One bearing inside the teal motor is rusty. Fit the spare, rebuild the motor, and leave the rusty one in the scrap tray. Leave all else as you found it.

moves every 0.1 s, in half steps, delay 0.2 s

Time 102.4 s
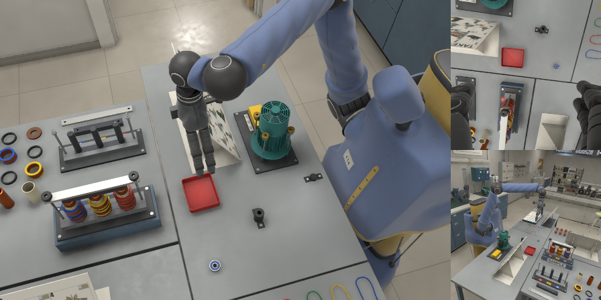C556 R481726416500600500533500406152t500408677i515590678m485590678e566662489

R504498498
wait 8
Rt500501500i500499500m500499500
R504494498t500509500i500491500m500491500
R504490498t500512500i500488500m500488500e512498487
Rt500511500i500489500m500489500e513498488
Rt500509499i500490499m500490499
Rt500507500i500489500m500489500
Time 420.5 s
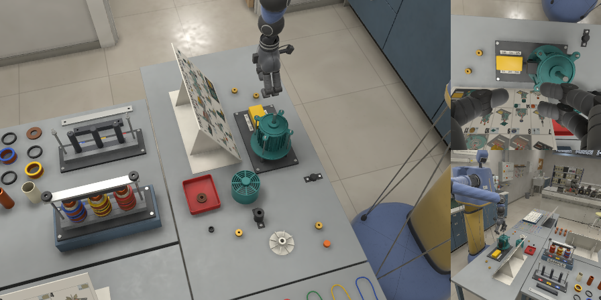C556 R533770507501600498526498404038t500467659i515528660m485527660e590652594

R469558582t500494504m500499500
R467558578t500499501i500495498m500496498
R469564577501502502500t500503499i500499500m500499500
R470568575m500501500
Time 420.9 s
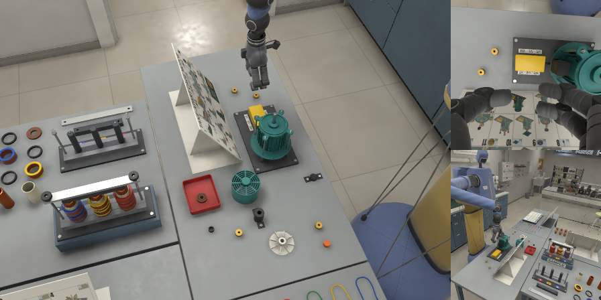C556 R525783525501600498526498404037t500466661i515526660m485525660e594658599

R472570574i500502501m500502501e504524505
R473572571
R471572568
R475576566
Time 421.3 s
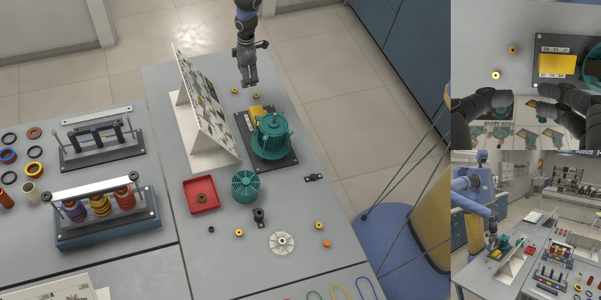C556 R518798541502600498526497403031t500472658i515526660m485526660e595663600

R475578562
R479580554e480532482
R483578544
R491562525
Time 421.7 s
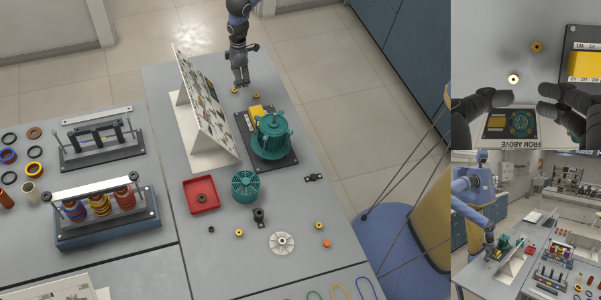C556 R512816554502600498526497403031t500472658i515526660m485526660e593669598

R497546510e495544493
R500522500
hold
hold
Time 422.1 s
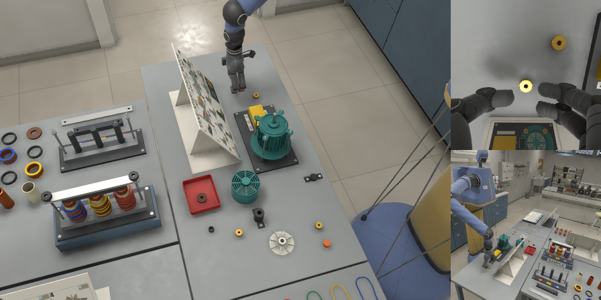C556 R511827558501600498526498403031t500472658i515526660m485526660e591676596

hold
R503512497
R503528497
R502534499
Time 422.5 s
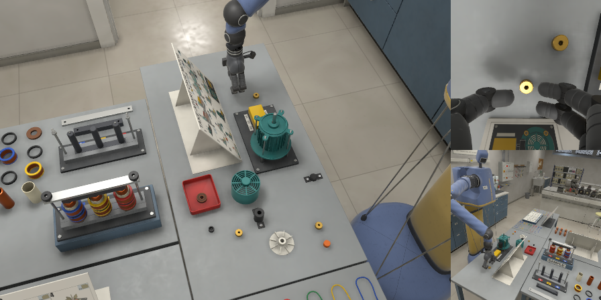C556 R511827558501600498526498403031t500472658i515526660m485526660e591676596

R501530497
R503524497
R504520498
R504510498
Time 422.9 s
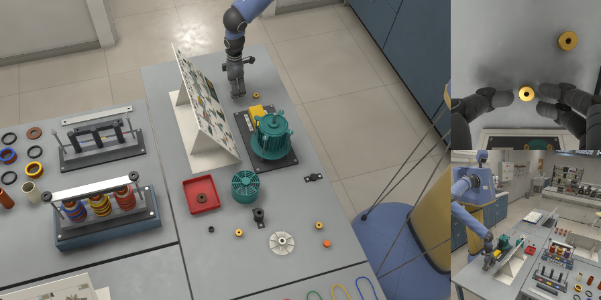C556 R510835557501600498526498403031t500472658i515526660m485526660e589680594

hold
hold
hold
R502496499t500505500i500495500m500495500
hold
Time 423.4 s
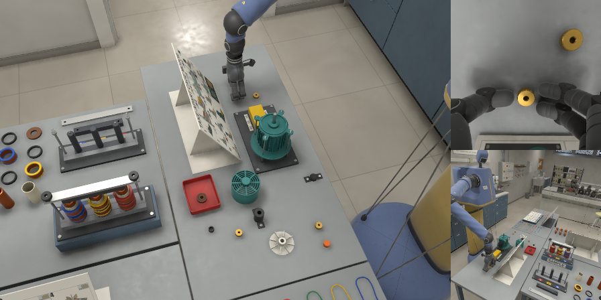C556 R511836557501600498526498403031t500472658i515526660m485526660e589681593

Ri500495500m500495500
Rt500503500i500495500m500495500
Rt500503500i500495500m500495500
Ri500495500m500495500
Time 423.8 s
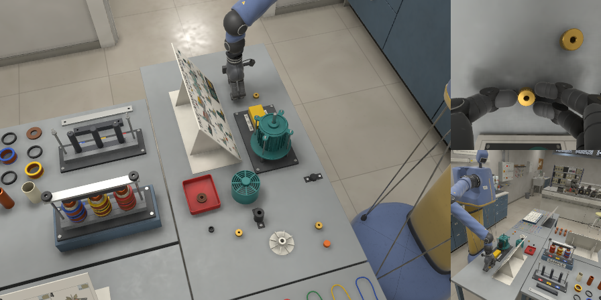C556 R510836557501600498526498403021t500477659i515520660m485520660e589681593

Rt500503500i500495500m500495500
Rt500499500i500499500m500495500
Ri500501500m500495500
Rt500501499i500498499m500500499
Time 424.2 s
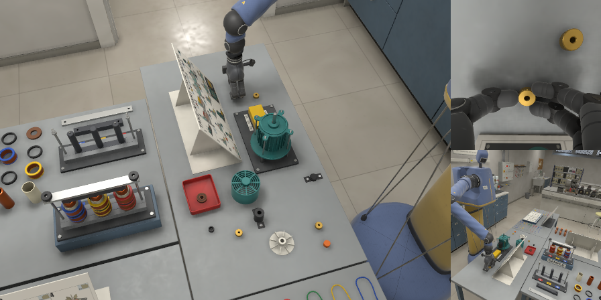C556 R510836557501600498526498403014t500479659i515516661m485515660e589681593

Rt500504498i500497498m500500499
hold
Ri500497499m500499499
Rt500503499m500498499
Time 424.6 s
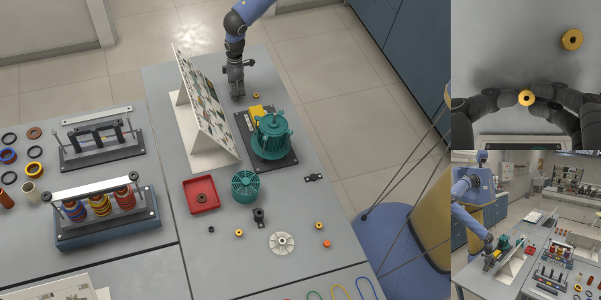C556 R510837557501600498526498403013t500479658i515516660m485515660e589681593

Rt500504499
Ri500496499m500497499
hold
R502494499
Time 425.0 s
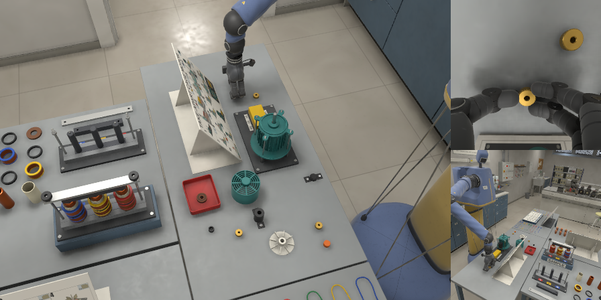C556 R510836557501600498526498403013t500480658i515516660m485514660e589681593

R502490499
R504482498
R504476498
R502472499
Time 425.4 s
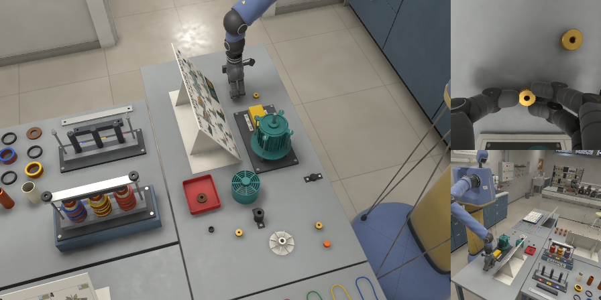C556 R511835558501600498526498403012t500480658i515516661m485514660e589680594

R502472499
R501478497
hold
R501494497
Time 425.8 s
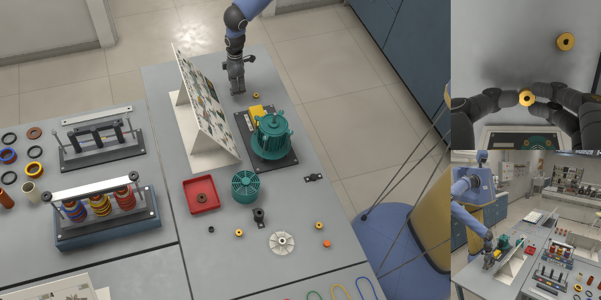C556 R511830558500600498526498403012t500480658i515515660m485514660e591678596

hold
hold
R505474496
R505450491e504480505
R509428475e507468508
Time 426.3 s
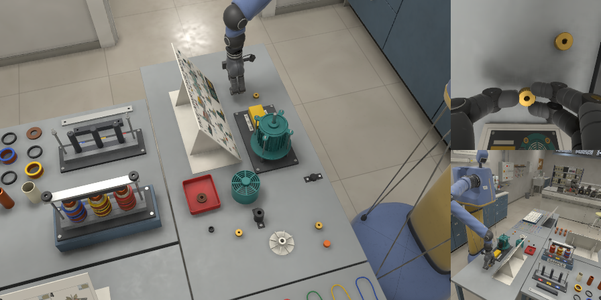C556 R511830558501600498526498403012t500480658i515515660m485514660e591677596

R513418458500498500500
R518418439499496498500
R520422427499496498500i500496498
R523432419501496497500t500504498m500497498
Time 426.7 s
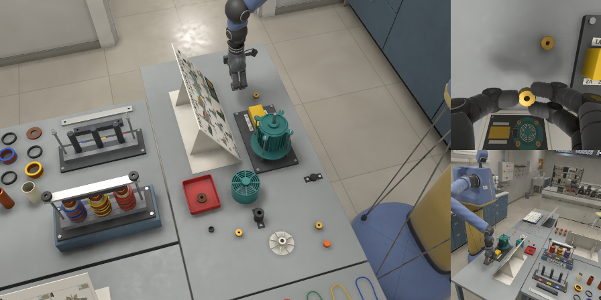C556 R512815551500600498526498404012t500480658i515515660m485514660e594671599

R524438415501496497500m500496498e482480483
R526440410499496498500e479480480
R526444410499496498500e476484477
R524446406499496498500e470480473
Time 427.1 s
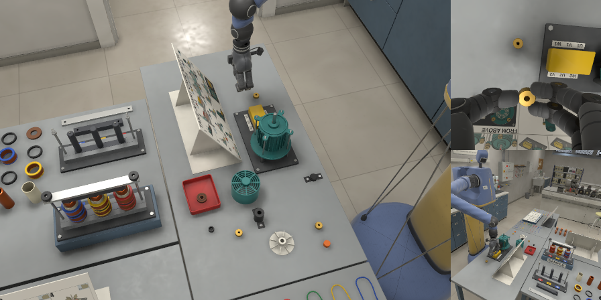C556 R517802535500600498529498404012t500480658i515515660m485514660e592666597

R527456403499496498500m500497499e464482465
R529462402500496500500t500503499i500497498m500498499
R527460403500496500500m500497499
R528464404499496498500i500496498m500497498
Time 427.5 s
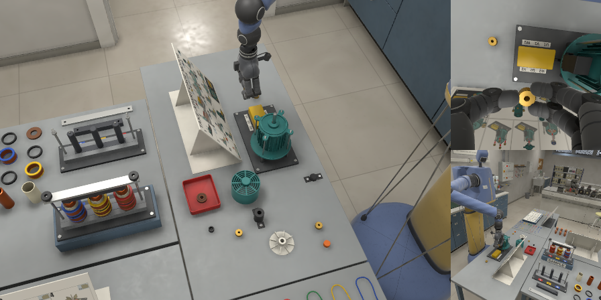C556 R522792515500600498532498405012t500480658i515515660m485514660e586662591

R527474407499496498500
R522488426e464496460
R515502446i500497499m500498499e475500469
R510516472m500497499e484506483
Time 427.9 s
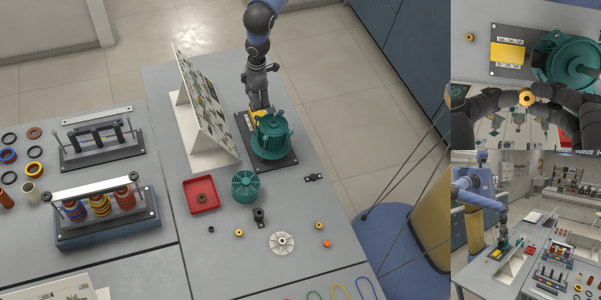C556 R527787496501600498534498406012t500480659i515515660m485514660e578661583

R508524493
R502510499
hold
hold
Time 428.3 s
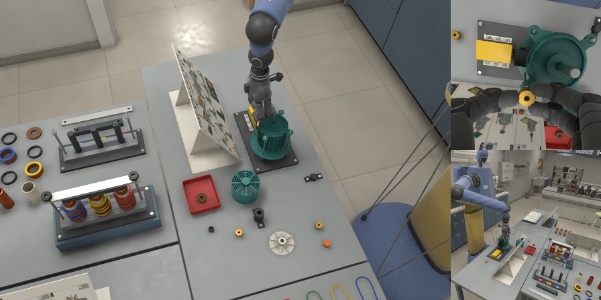C556 R528790491501600498534498406012t500480659i515515660m485514660e576662580

hold
R503504497
R504512498
R504516498
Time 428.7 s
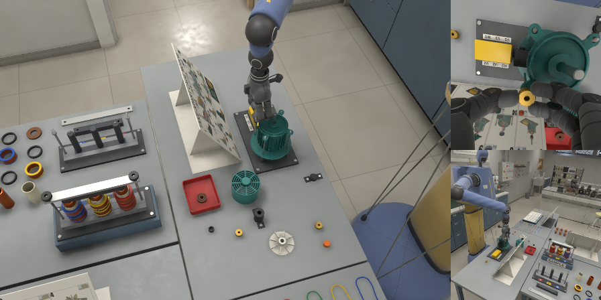C556 R528791491501600498534497406012t500480659i515515660m485514660e576662580

R502512499
R502506499
R504500498
Ri500496498
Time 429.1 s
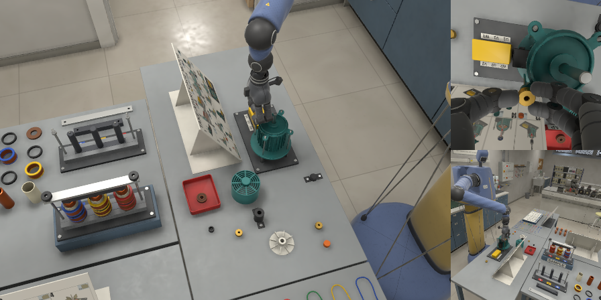C556 R528794491501600498534497406012t500480659i515515660m485514660e576664580

Rm500498499
R504498498500504500500
R504498498500528500500t500504498
R504498498500558500500t500505498m500497498
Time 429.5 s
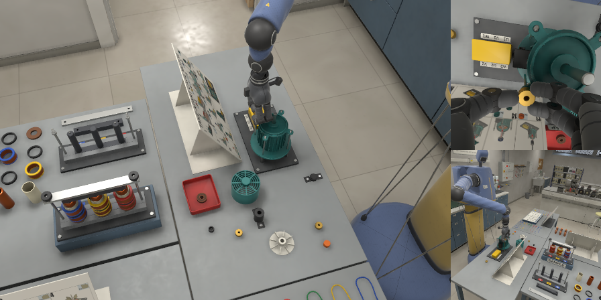C556 R528794491501600497533497406012t500480659i515515660m485514660e576664580

R504498498500582500500t500504498
R504496498503594501500t500505498
R506496498503598501500
R505496496500596500500e500504500
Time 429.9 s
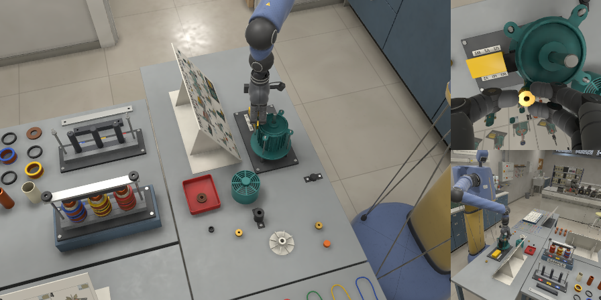C556 R529794491499600498481498402012t500480659i515515660m485514660e577667581

R505496496500596500500
R505496496500598500500
R505496496501594502500e500512500
R505496496501586502500
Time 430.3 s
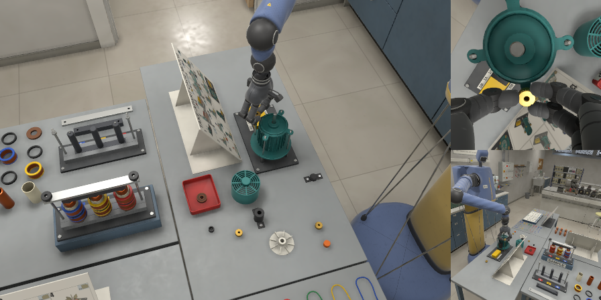C556 R529794491498600499422498437012t500480659i515515660m485514660e577669582

R504496494500570500500
R505496496500540500500
hold
R503496497
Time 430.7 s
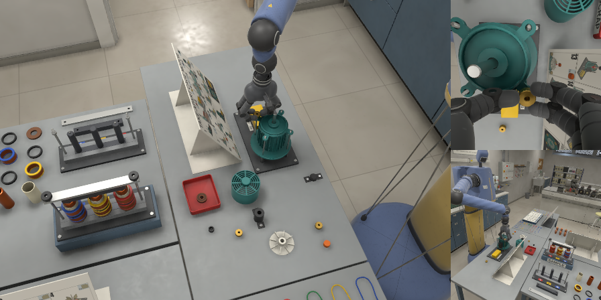C556 R529794491498600499402498482012t500480658i515515660m485514660e577671582

hold
Rt500503499i500497499m500497499
Rt500501500i500499500m500499500
Rt500499500i500501500m500501500
Rt500497500i500503500m500503500
Rt500496500i500504500m500504500
Rt500495500i500506500m500507500
R503498497500500500500t500494500i500508500m500511500
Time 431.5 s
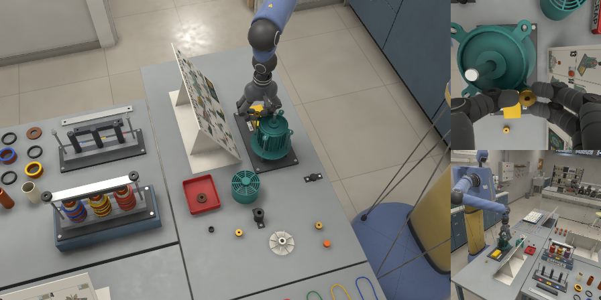C556 R529794491497600500402497482016t500478659i515517660m485517660e577671582

Rm500509500
R502496499m500504500
hold
hold
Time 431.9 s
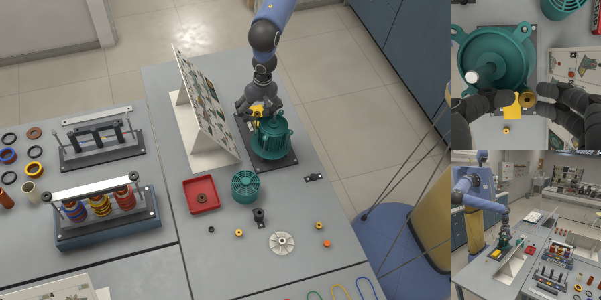C556 R529794491498600499402498482030t500473659i515525660m485527660e577671581

hold
hold
Rt500501500
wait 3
R504474498
R503448497500496500500
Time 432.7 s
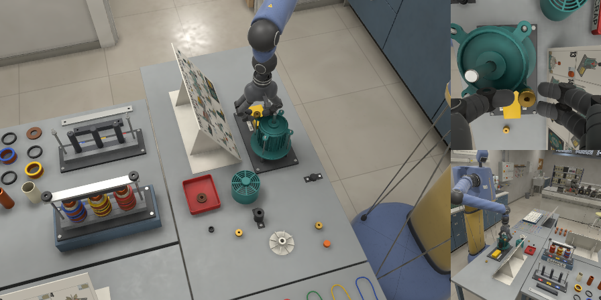C556 R529794491498600499402498482031t500473659i515526660m485526660e577671582

R500424485500488500500e498464501
R499418470500480500500e490458487
R489428442500474500500e469440461
R487452419502468499500e453452437
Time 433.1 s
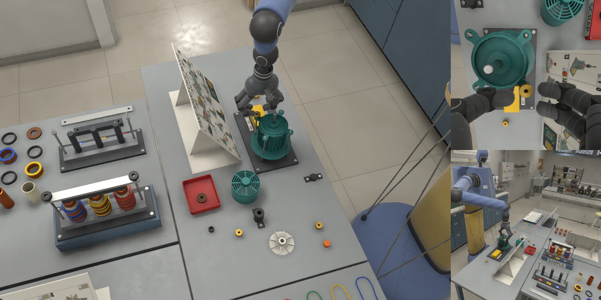C556 R529781488497600499403497475030t500473659i515526660m485526660e577664581

R480476398502460499500e441472414
R482504391502456499500e442498409
R481516389500452500500e444504404
R484528392498450501500e450514408
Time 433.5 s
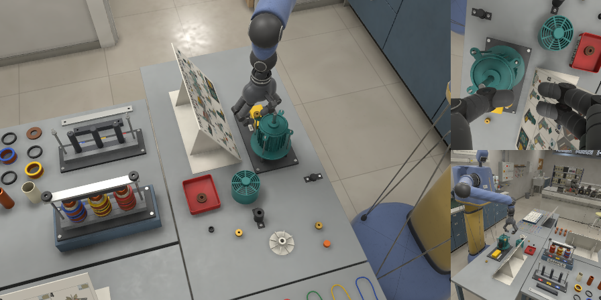C556 R525776469498600499414498449030t500473659i515526660m485526660e565657564

R486538396498448501500e453518407
R483542395498444501500
R484548396499444503500
R485554398499444503500
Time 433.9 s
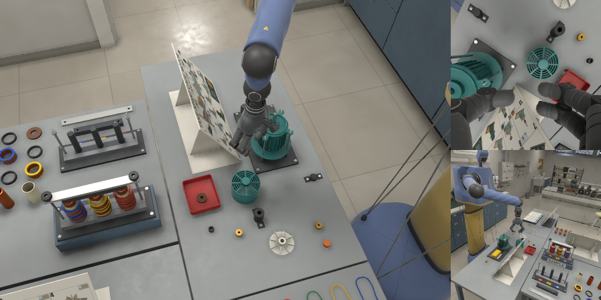C556 R521783447499600498439498421030t500473659i515526660m485526660e555659543

R484554403498446501500
R485558405498446501500
R483562405499448503500
R485566409499452503500
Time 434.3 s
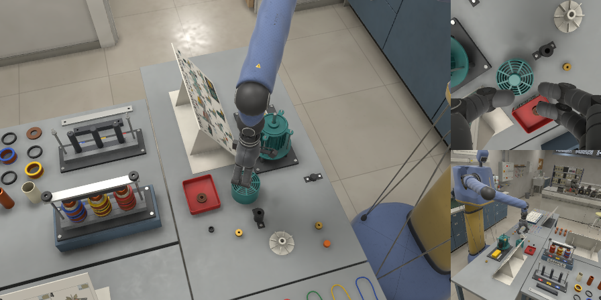C556 R517796426500600498476498403030t500473659i515526660m485526660e548666522

R485568411499456503500
R487576415499458503500
R488578423499464503500
R491580437499470503500
